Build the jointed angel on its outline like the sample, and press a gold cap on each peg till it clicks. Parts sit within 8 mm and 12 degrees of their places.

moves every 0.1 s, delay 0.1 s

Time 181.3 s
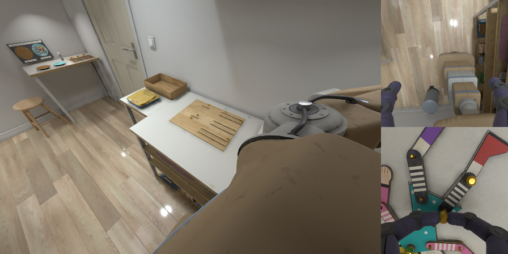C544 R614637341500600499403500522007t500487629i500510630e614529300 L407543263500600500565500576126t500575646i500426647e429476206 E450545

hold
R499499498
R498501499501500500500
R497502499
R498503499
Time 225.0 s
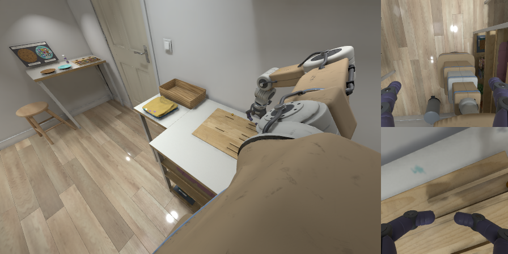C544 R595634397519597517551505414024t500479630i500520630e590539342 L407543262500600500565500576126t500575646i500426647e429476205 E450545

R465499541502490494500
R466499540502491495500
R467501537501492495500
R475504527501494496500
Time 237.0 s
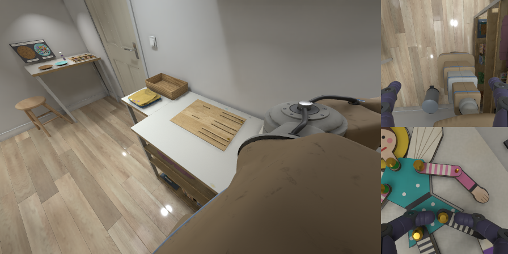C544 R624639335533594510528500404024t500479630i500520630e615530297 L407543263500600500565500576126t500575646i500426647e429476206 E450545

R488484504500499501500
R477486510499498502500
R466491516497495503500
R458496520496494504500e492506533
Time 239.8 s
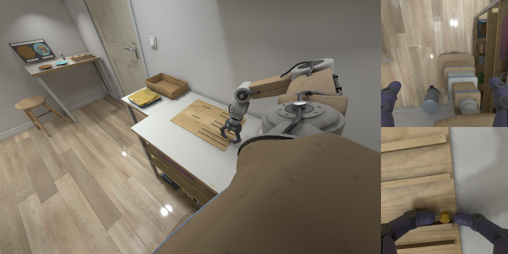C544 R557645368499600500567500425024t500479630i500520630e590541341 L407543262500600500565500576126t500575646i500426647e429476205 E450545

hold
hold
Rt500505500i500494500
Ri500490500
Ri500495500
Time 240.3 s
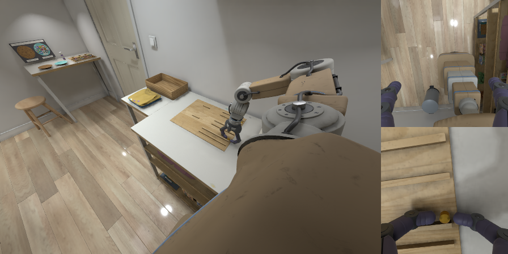C544 R556645368499600500567500425017t500483630i500516630e590541341 L407543263500600500565500576126t500575646i500426647e429476205 E450545

Rt500503500i500495500
Ri500497500
Rt500503500
Rt500502498i500495497
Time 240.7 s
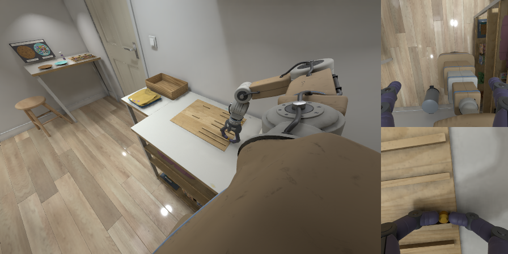C544 R556645368499600500567500425011t500485630i500513631e590541341 L407543263500600500565500576126t500575646i500426647e429476205 E450545

Rt500508494i500485490
Rt500514490i500476483
Rt500514490i500477483
Rt500516490i500476483
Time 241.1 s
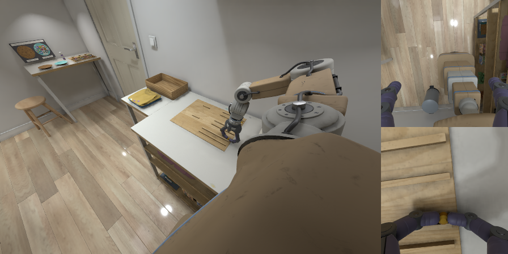C544 R556645368499600500567500425008t500486629i500511629e590541341 L407543263500600500565500576126t500575646i500426647e429476205 E450545

Ri500477484
Rt500512494i500479487
Rt500509497i500482490
Rt500505499i500487493
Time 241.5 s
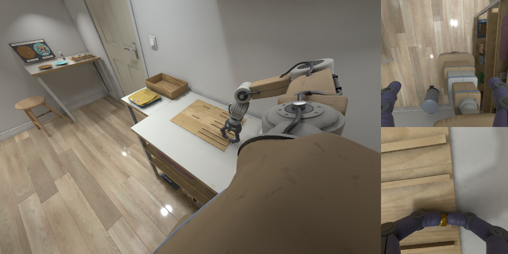C544 R556645368499600500567500425006t500488628i500510630e590541341 L407543262500600500565500576126t500575646i500426647e429476205 E450545

Rt500502500i500491495
R500495499i500493496
R501487499t500503499i500494496
R504480496500501500500t500503499
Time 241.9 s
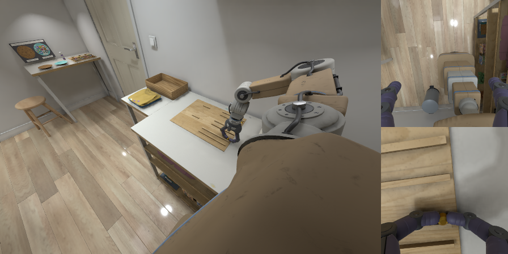C544 R557643368499600500567501425008t500486630i500510630e591541340 L407543262500600500565500576126t500575646i500426647e429476205 E450545

R512475490500502500500i500494497
R522476483500503500500
R534485474500505500500t500504498i500493496e528489470
R543494468500507500500i500494496e528490464
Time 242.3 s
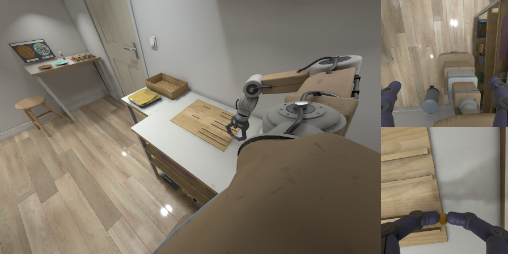C544 R566634362500600500563501422008t500486630i500510630e601536331 L407544262500600500565500576126t500575646i500426647e429476205 E450545

R546498465500508500500t500503498i500495497e526487461
R546498465499509499500e523486460
R546498466499510500500i500494497e520487458
R546499466499510500500e516489459
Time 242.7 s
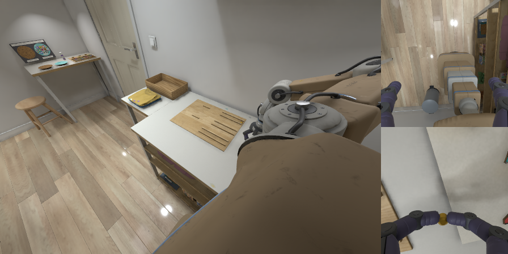C544 R585634347500600500552500415008t500486630i500510630e611530313 L407543263500600500565500576126t500575646i500426647e429476206 E450545

R546498466500509500500t500504498i500493496e513489457
R544498466500509500500e509490460
R545499465500509499500e506490462
R544499467500509499500e502486471
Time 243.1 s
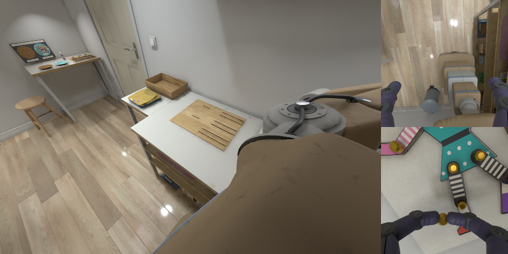C544 R604634333500600500540500408008t500486630i500510630e615526295 L407543263500600500565500576126t500575646i500426647e429476206 E450545

R544500467500508500500e498481481
R539501471500507500500e496482494
R529505479500505499500e497490501
R516506488500503499500e499498505
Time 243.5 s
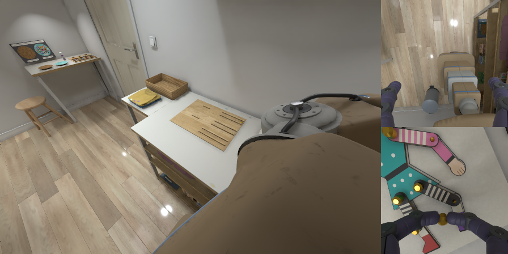C544 R621636321500600500530500405008t500486630i500510630e614519290 L407543263500600500565500576126t500575646i500426647e429476206 E450545

R507503494500502500500e500500503
Re500500501
hold
hold
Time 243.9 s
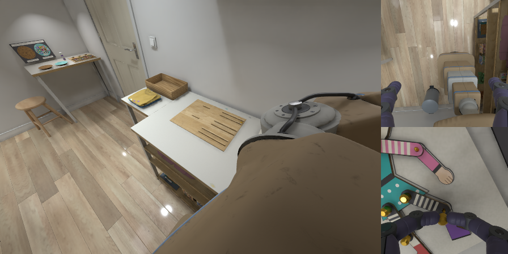C544 R622637320500600500528500404008t500486630i500510630e614519291 L407543263500600500565500576126t500575646i500426647e429476206 E450545

R500500499
R501502498e500501504
R501503498501500500500e499499506
R501503498
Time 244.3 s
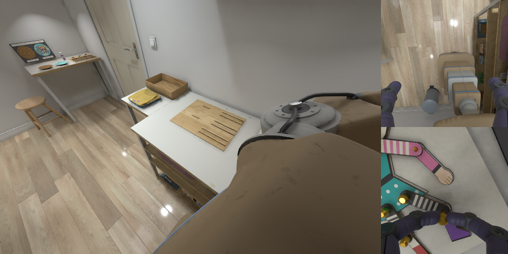C544 R623638319500600500528500404008t500486630i500510630e613519292 L407543263500600500565500576126t500575646i500426647e429476206 E450545

R500504498
R500504499
R500504499
R500504499
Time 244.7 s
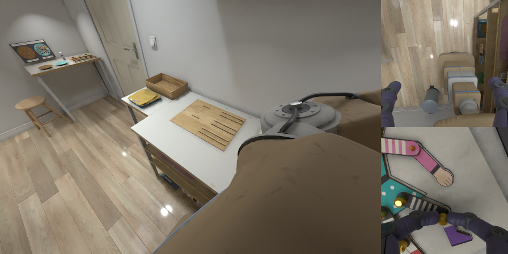C544 R623640319500600500528500404008t500486630i500510630e614521293 L407543263500600500565500576126t500575646i500426647e429476206 E450545

hold
hold
Rt500506498i500491496
Rt500503499i500495498
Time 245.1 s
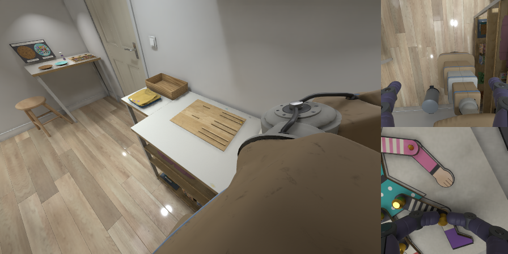C544 R623641319500600500528500404008t500486629i500510630e614521293 L407543263500600500565500576126t500575646i500426647e429476206 E450545

R500498499t500501500i500499500
Rt500498500i500502500
Rt500496500i500504500
Rt500493500i500509500
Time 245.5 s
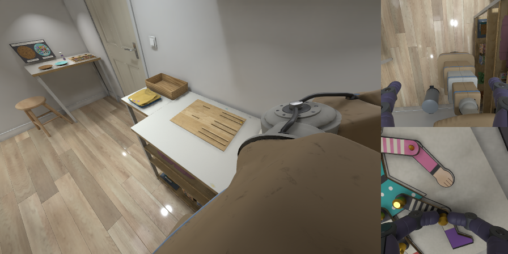C544 R623641319500600500528500404012t500484630i500512630e614521293 L407543263500600500565500576126t500575646i500426647e429476206 E450545

Rt500493500
Rt500497500
hold
Rt500501500
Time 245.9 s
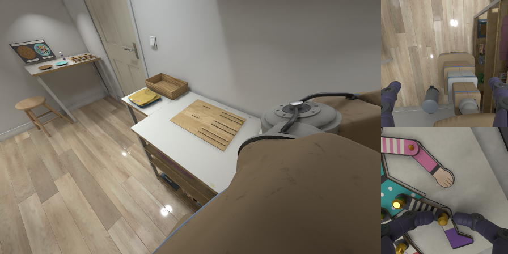C544 R623641319500600500528500404025t500479630i500520631e614521293 L407543263500600500565500576126t500575646i500426647e429476206 E450545

R500496499
R500490499
R498485503500499500500
R492484515500498500500
R486487528500496500500
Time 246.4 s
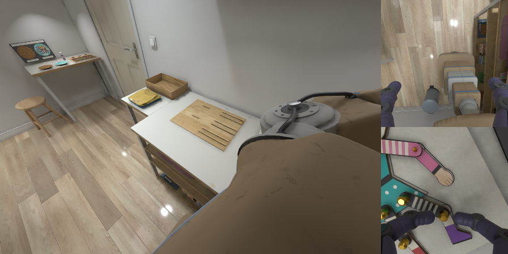C544 R622636321500600500529500404024t500479630i500520631e612517295 L407543263500600500565500576126t500575646i500426647e429476206 E450545

R481492540500494500500
R479496546500492500500
R478498548500491500500
R477499548500490500500
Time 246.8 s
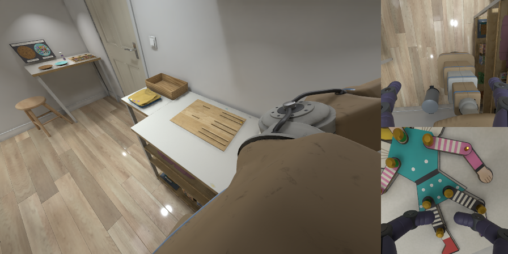C544 R614634339500600500539500408024t500479630i500520631e609518309 L407543263500600500565500576126t500575646i500426647e429476206 E450545

R477499548501489500500
R477499548501488500500
R478498548500488500500
R478498548500488500500
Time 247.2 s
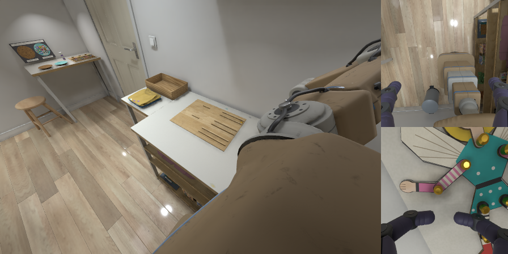C544 R605634360500600500554500416024t500479630i500520631e603523324 L407543263500600500565500576126t500575646i500426647e429476206 E450545

R478498548501488500500
R478498548501488500500
R479498548501489500500
R480499544501490500500
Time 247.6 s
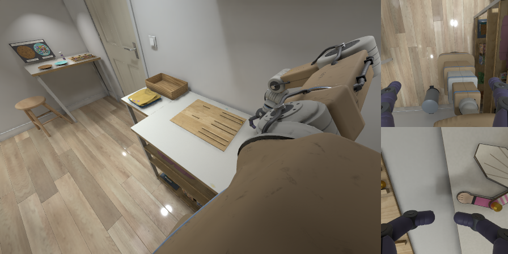C544 R595634382500600500568500427024t500479630i500520631e594533338 L407543263500600500565500576126t500575646i500426647e429476205 E450545

R486500529500494499500
R491500519500496499500
R493499515501497500500
R493503511500497500500e465521519
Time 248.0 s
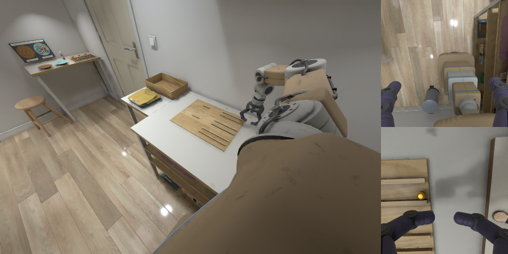C544 R590634395500600499574500433024t500479630i500520631e583546346 L407543262500600500565500576126t500575646i500426647e429476205 E450545

R492503511499497500500e449516524
R492499515501497499500e454509517
R495498516502497499500e474504508
R498502509501498499500e483507505
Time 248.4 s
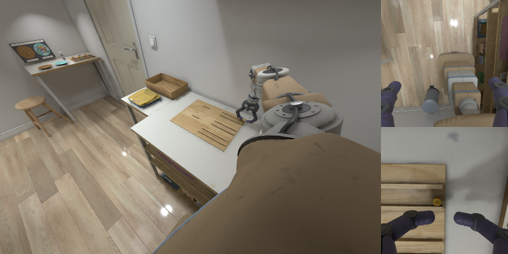C544 R586636402499600500577501436024t500479630i500520631e567550353 L407543262500600500565500576126t500575646i500426647e429476205 E450545

R500501502500498499500
R501499499
hold
hold
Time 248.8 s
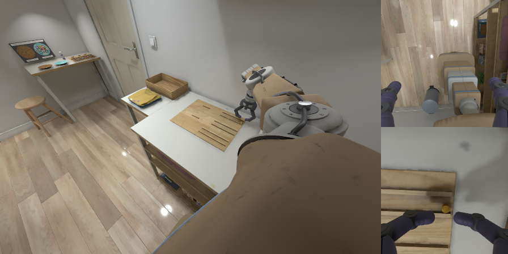C544 R586637404500600500579500438024t500479630i500520631e564552354 L407543262500600500565500576126t500575646i500426647e429476205 E450545

hold
hold
R500502494
R499507493500501500500
R499510494
